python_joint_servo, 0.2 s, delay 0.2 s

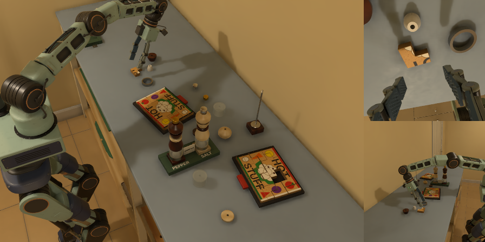R joints -34 71 -22 36 28 102 14, 523 304 81, -45 -5 -89, 12 -99 0, 68. Torso joints 387. Base. Camera 101 -1073 1135, 30 63 -72, 90 -43 0
arm.servo_j([-0.591, 1.240, -0.390, 0.628, 0.490, 1.772, 0.238])
arm.gripper.move(0.068)
torso.move(0.387)
base.move(0.000, 0.000, 0.000)

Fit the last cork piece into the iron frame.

arm.servo_j([-0.591, 1.241, -0.389, 0.627, 0.490, 1.773, 0.239])
base.move(0.000, 0.006, -0.002)
